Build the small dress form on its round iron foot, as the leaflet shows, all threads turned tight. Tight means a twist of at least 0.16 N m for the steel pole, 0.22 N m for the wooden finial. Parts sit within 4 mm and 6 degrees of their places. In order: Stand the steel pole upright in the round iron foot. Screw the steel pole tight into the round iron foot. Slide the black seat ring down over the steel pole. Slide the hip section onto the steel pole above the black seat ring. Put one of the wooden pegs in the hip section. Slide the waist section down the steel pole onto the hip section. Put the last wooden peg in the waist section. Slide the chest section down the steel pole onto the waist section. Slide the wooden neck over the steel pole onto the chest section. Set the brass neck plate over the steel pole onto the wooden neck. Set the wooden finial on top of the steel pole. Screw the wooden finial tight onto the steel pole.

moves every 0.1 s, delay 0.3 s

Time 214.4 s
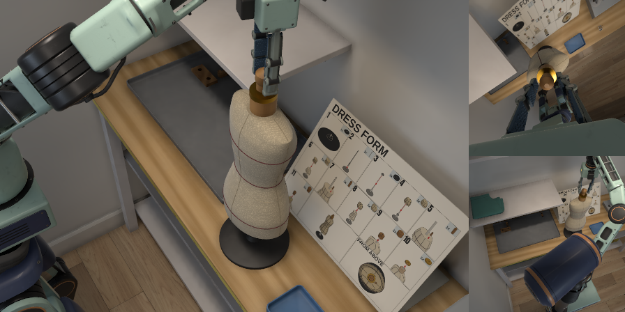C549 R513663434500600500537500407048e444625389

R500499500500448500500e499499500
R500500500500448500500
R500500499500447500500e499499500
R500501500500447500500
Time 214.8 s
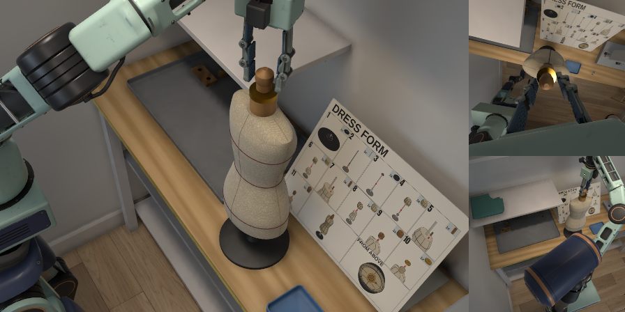C549 R513663434500600500592500462048e444625389

R500500501500447500500e499499501
R500500500500451500500
R500499500500469500500
hold
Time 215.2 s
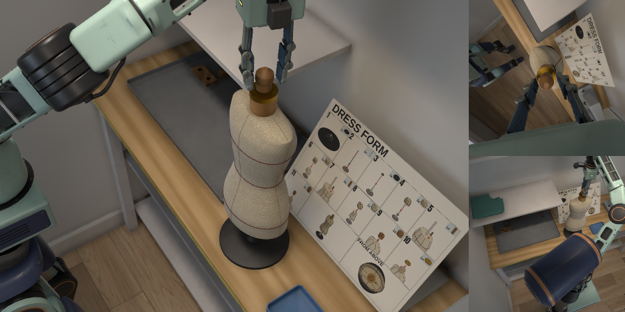C549 R513663434501600500592500539048e444625389

R500500500
hold
hold
hold
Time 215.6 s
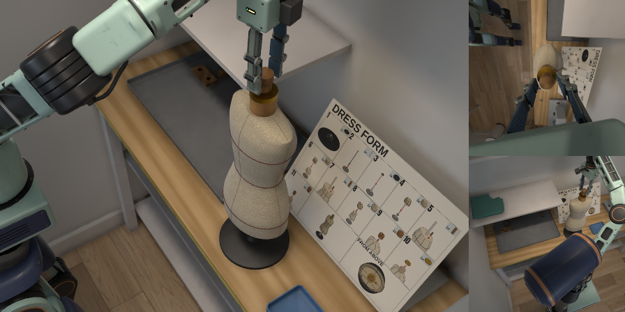C549 R513663434500600500564500577048e445626389

R500500500500500500460
R500500500500500500460
R500500500500500500460
R500500500500500500460
R500500500500500500467
hold
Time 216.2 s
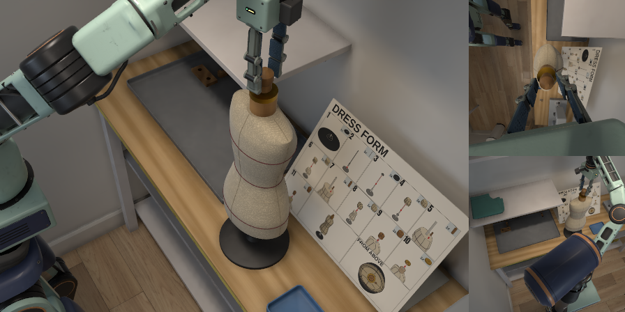C549 R513663434500600500564500577042e444626389

R500500500500512500500
R500500500500534500500
R500500500500549500500
R500500500500552500500
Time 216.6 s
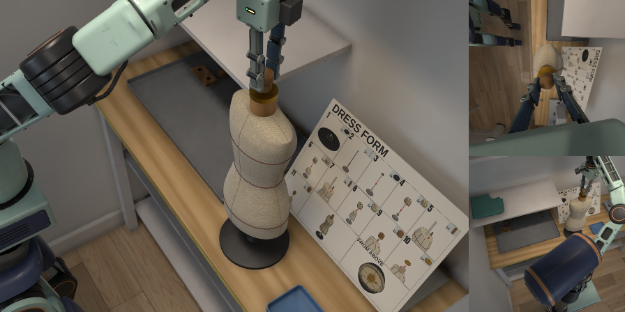C549 R513663434500600500564500577031e444626389

R500500500500553500500
R500500500500553500500
R500500500500554500500
R500500500500554500500
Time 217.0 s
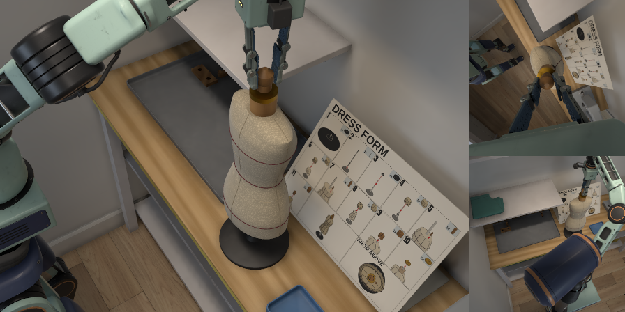C549 R513663434500600500597500524031e442622391

R500500500500554500500
R500500500500553500500
R500500500500553500500
R500500500500553500500
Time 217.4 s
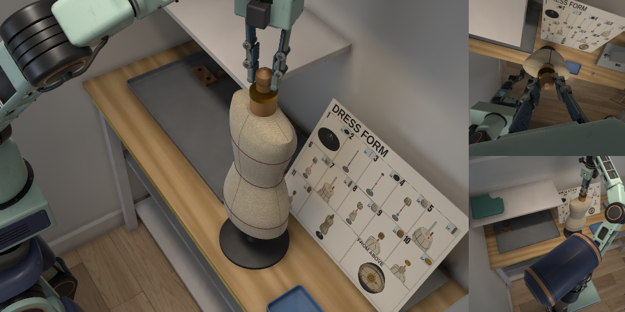C549 R513663434500600500584500446031e438618394

R500500500500554500500
R500500500500554500500
R500500500500554500500
R501500500500554500500
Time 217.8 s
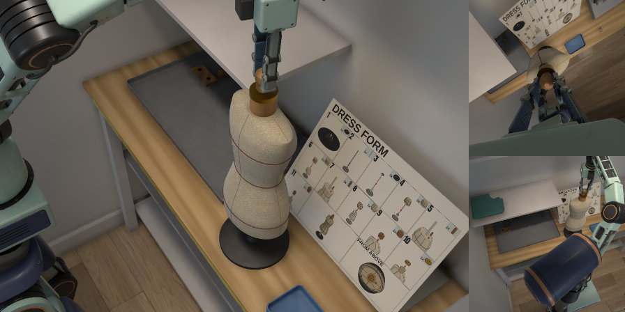C549 R513663434501600500519500402031e435614398

R501500500500553500500
R500500500500553500500e499499502
R500500500500553500500
R500500500500554500500e501501499
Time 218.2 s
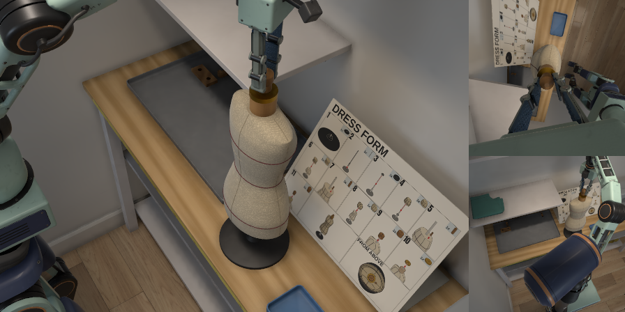C549 R513663434501600500441500419031e433611403

R500500500500553500500e501501498
R500500499500553500500e501500499
R500500500500542500500
R500500500500520500500
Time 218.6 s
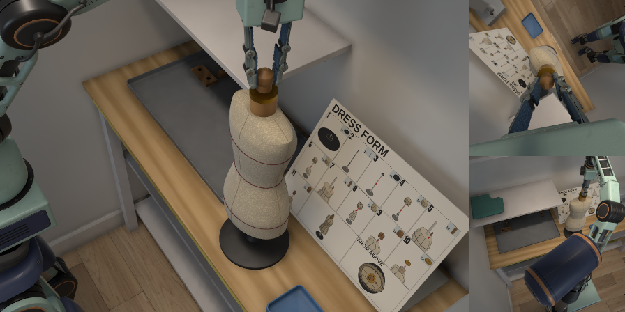C549 R513663434501600500401501487031e432611403

R500500500500505500500
hold
hold
R500500500500500500517
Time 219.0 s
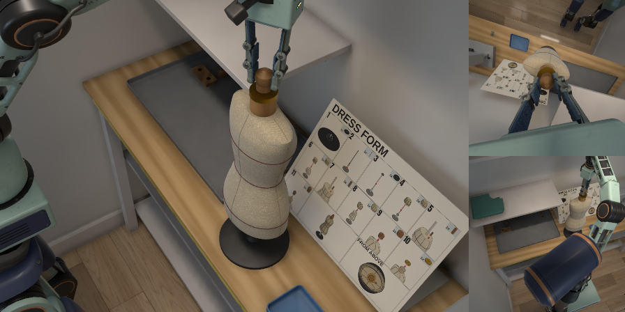C549 R513663434501600500410501543031e432611404

hold
hold
hold
R500500500500487500500
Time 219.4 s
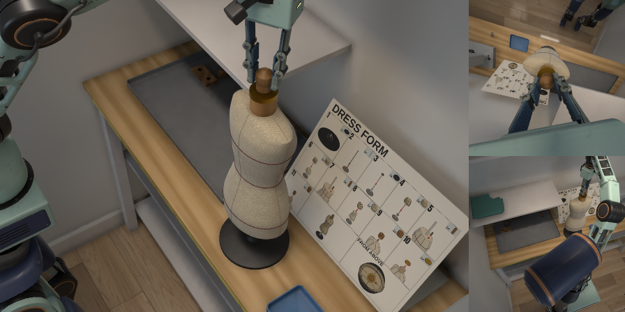C549 R513663434501600500410501544034e432611404

R500500500500466500500
R500500500500451500500
R500501500500446500500
R500500500500445500500e506508488
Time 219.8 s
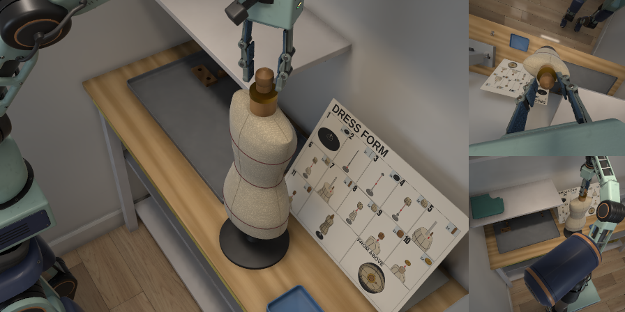C549 R513663434501600500407501537048e432611404

R500500499500445500500
R501500499500447500500
R500500500500446500500
R500500501500446500500
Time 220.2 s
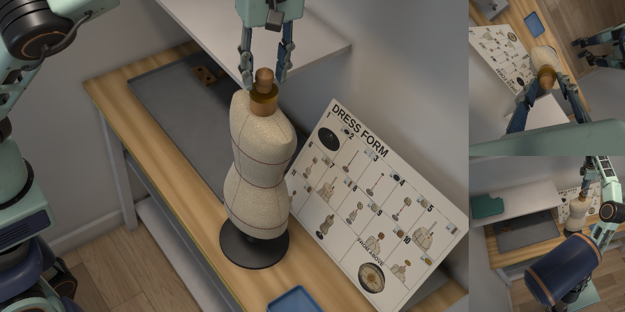C549 R513663434501600500408501460048e434613400

R500501500500445500500
R500500500500445500500
R499500500500446500500
R500500500500446500500
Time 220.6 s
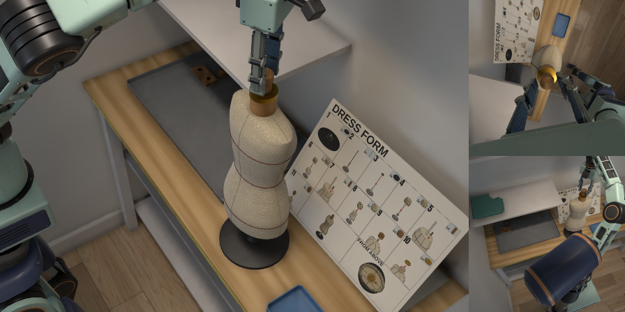C549 R513663434501600500466500406048e437616396

R500500500500446500500e510512491
R500500500500446500500
R500501500500445500500
R500501500500446500500
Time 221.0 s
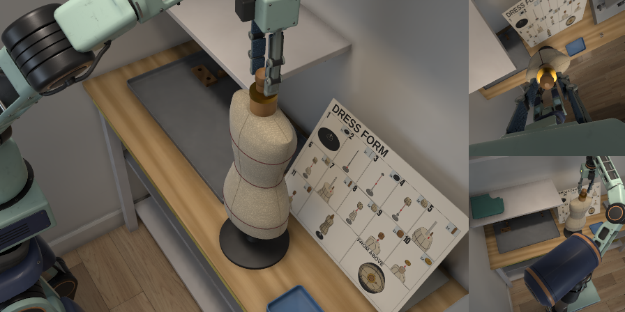C549 R513663434501600500547500412048e440620392

R500500500499446500500e503503499
R500500500500446500500e500500501
R499500501500446500500e500500501
R500500500500446500500e499499501
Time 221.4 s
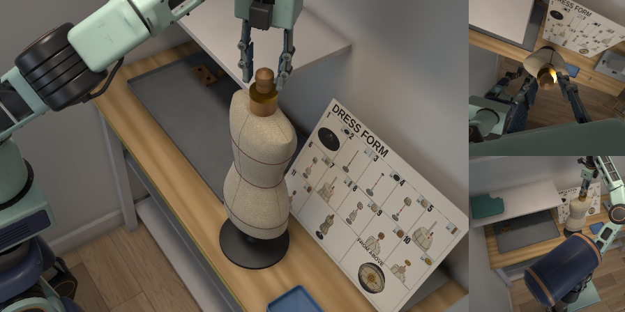C549 R513663433501600500597499474048e444625389

R500500500500446500500
R500500500500446500500e500499501
R500501500500446500500
R500499500500446500500e499498502
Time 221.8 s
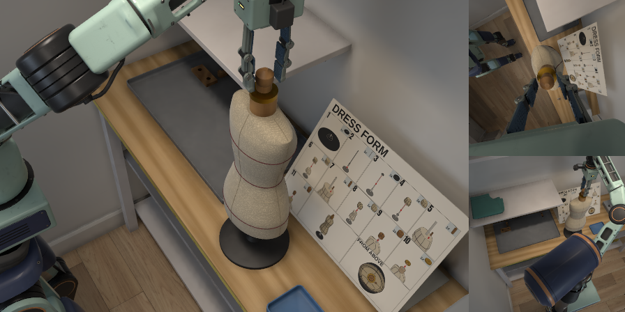C549 R513663433501600500585499553048e443625389

R500500500499445500500
R500500500499457500500
R500501500500479500500
hold
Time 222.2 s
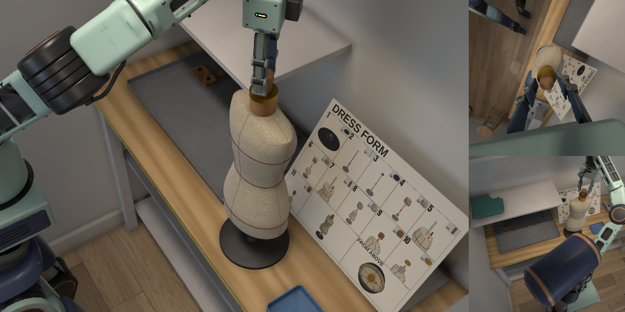C549 R513663433500600500519500598048e444625389

hold
hold
R500500500500501500460
R500500500500500500460
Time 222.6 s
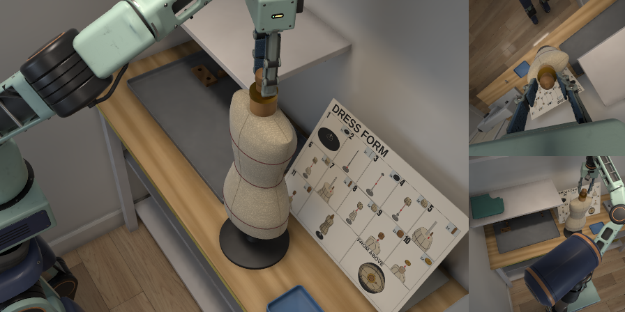C549 R513663433501600500480500598048e445626388

R500500500500500500460
R500500500500500500462
hold
hold
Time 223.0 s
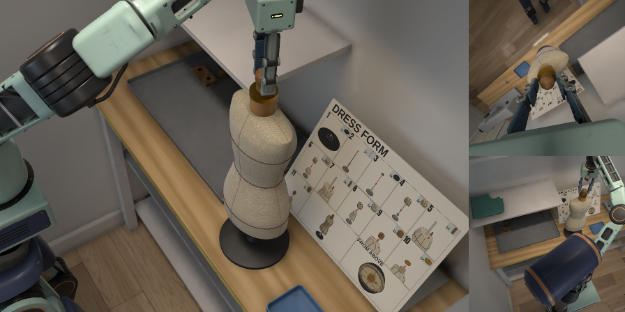C549 R513663433501600500480500598038e444626388

R500500500500513500500
R500500500500534500500
R500500500500549500500
R500500500500554500500
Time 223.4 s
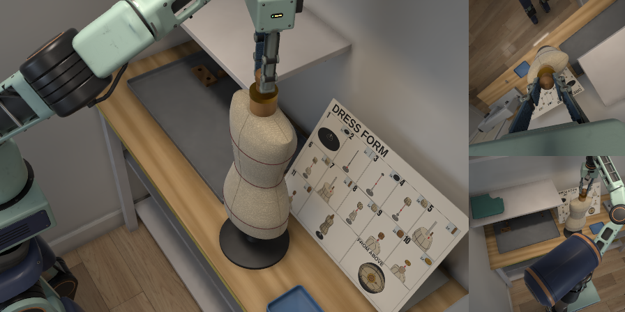C549 R513663433501600500480500598031e444626388

R500500500500554500500
R500500500500555500500
R500500500500555500500
R500500499500555500500
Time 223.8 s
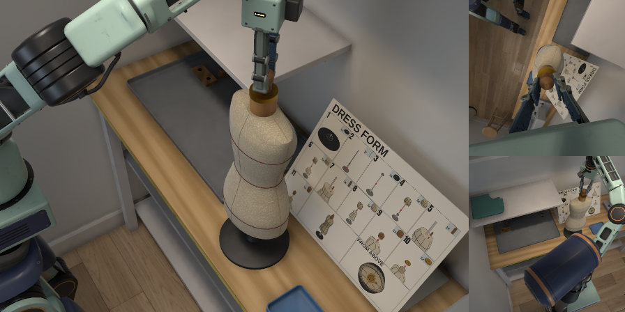C549 R513663434501600500543500590031e442623390

R500500499500554500500
R500500500500554500500
R500500500500554500500
R500500500500554500500
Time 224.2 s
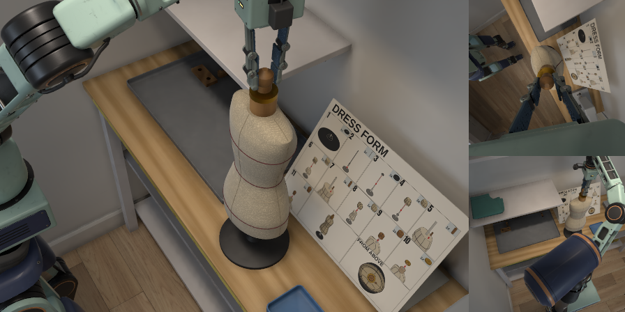C549 R513663434500600500596500529031e439618394

R500500500500554500500
R500500500500554500500
R500500500500554500500
R500500500500555500500
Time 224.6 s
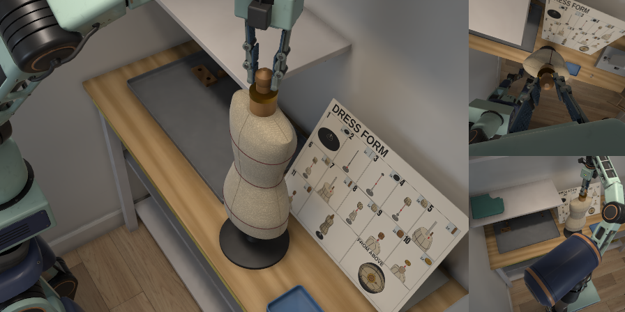C549 R513663434500600500587500450031e436615398

R500500500500554500500
R500500500500554500500e498497503
R500500500500555500500
R500500499500554500500e500500500
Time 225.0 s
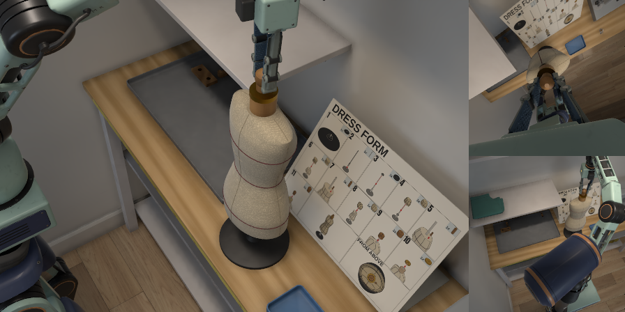C549 R513663434501600500522500402031e433612402

R500500500500554500500e501501498
R500500500500555500500e501501499
R500500500500555500500
R500500500500554500500e500500501
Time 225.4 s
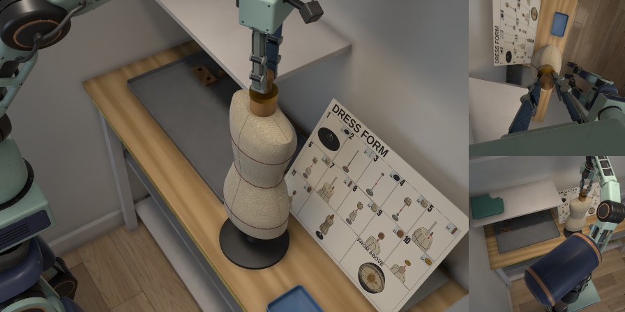C549 R513663434501600500444500417031e432611403

R500500500500554500500e502501497
R500500500500554500500
R500500500500543500500
R500500500500521500500
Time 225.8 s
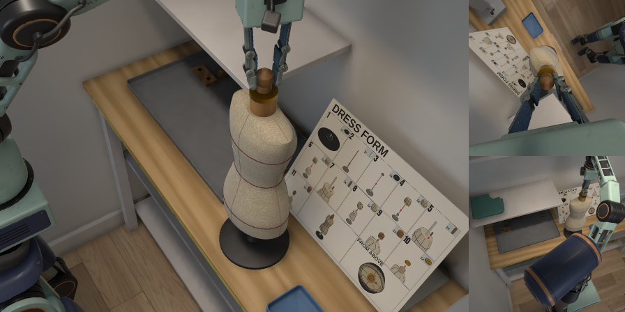C549 R513663434501600500401501486031e432611403

hold
hold
hold
R500500500500500500517
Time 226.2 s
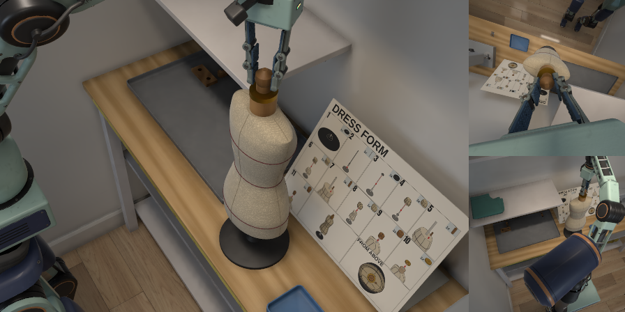C549 R513663434501600500410501543031e432610405

hold
hold
hold
hold
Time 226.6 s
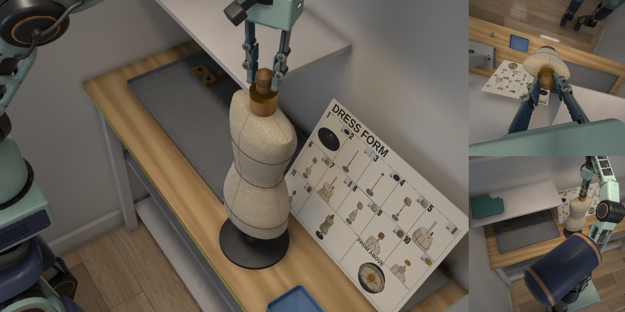C549 R513663434501600500410501544037e432610405

hold
R500500500500487500500e502503495
R500500500500465500500
R500500499500451500500
R500500500500446500500
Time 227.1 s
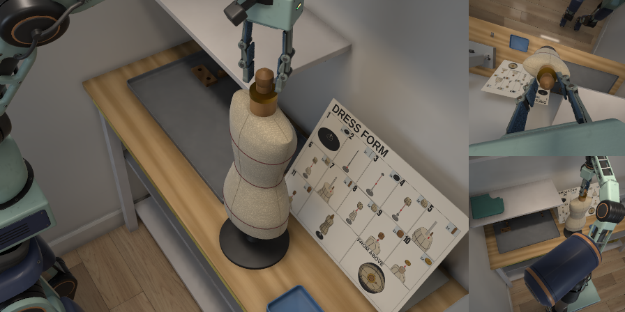C549 R513663434501600500409501542048e432610405

R500500501500445500500
R500500500500445500500
R500500500500446500500e507508488
R500500500500446500500
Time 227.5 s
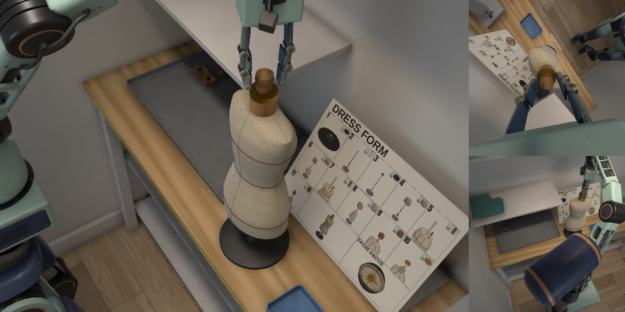C549 R513663434501600500405501470048e433612401

R500501500500446500500
R500501500500445500500
R500500500500446500500
R500500500500447500500
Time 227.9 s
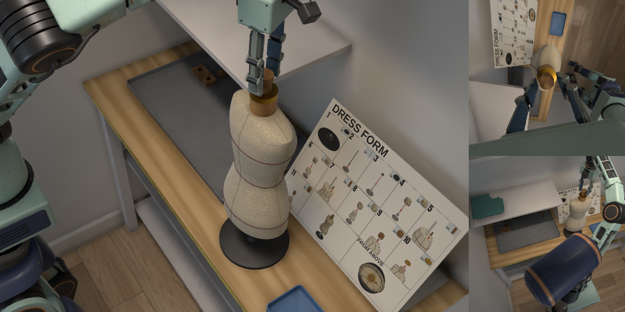C549 R513663434501600500457500410048e436615396

R500500500500446500500
R500500500500445500500
R500500500500446500500e510512492
R500500500500446500500
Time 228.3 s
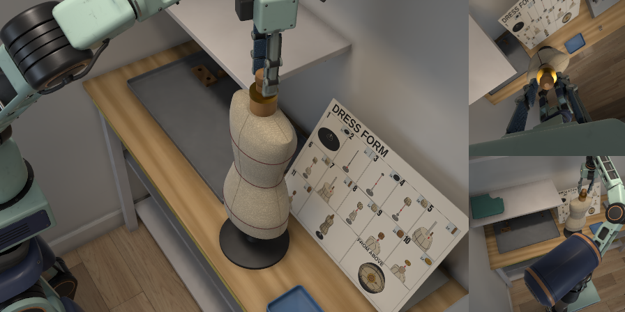C549 R513663434501600500537500407048e439619393

R500501500500446500500
R500500500500445500500e504504499
R500500500500446500500e501500501
R500500501500446500500e500499501
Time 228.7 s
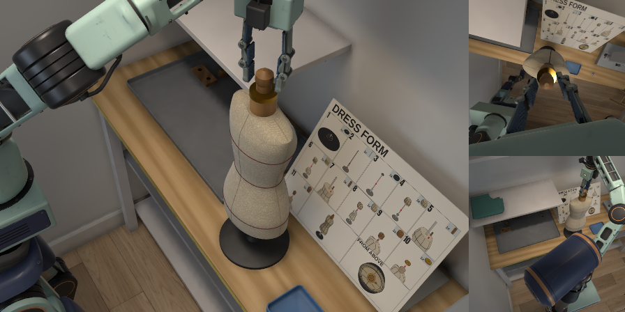C549 R513663433501600500593500464048e443624389

R500501500500445500500e501500501
R500500500500446500500e500501500
R500500500500447500500e501501500
R500500500500446500500e501500500
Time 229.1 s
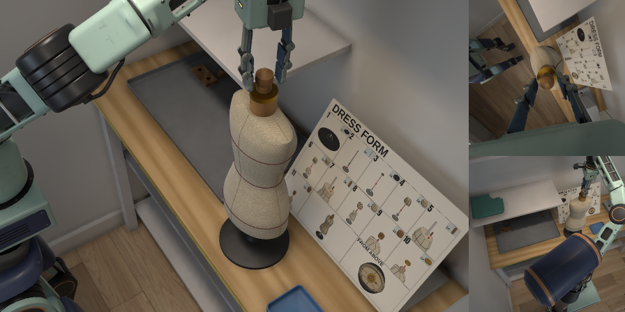C549 R513663433500600500590500545048e444625389

R500500500500446500500
R500500500500446500500
R500500500500458500500
R500500500500479500500
